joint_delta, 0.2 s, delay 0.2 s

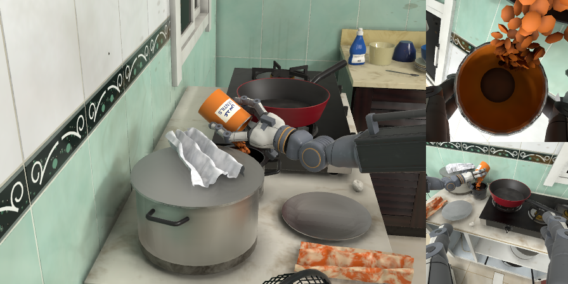R joints 26 100 49 63 -88 5, 588 -190 348, 50 75 -45, 86 -50 12, 126, tips 0 -75 146, 12 74 147, -12 74 147. L joints 14 70 140 -3 26 -68, 799 349 205, 97 22 9, -17 93 -33, 68, tips 0 46 145, 12 -39 147, -12 -39 146. Torso joints 715. Camera -91 1084 668, 72 -56 -42, -61 -79 0

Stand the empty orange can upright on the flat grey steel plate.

L503494501486531508485t500475497i500519497m500519497
